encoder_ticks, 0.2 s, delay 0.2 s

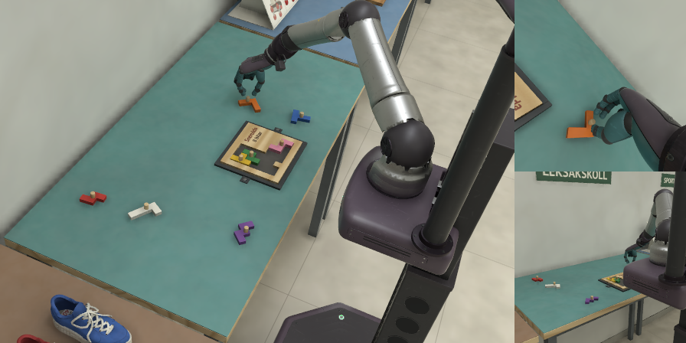R joints 49 70 8 59 -140 -42 87, 589 -382 50, 0 0 -100, 96 29 0, 18, tips 15 30 125, 24 63 125, 6 64 125, -10 40 66, -22 39 59. Torso joints 800. Base. Camera 37 1152 1256, 22 -69 -69, -91 -39 11
2608,2845,2138,2716,460,1575,3040,18,15,30,125,24,63,125,6,64,125,-10,40,66,-22,39,59,800,0,0,2048

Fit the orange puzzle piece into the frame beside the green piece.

2609,2866,2140,2708,466,1585,3026,11,15,36,125,24,58,125,6,59,125,-10,40,66,-21,39,59,800,0,0,2048
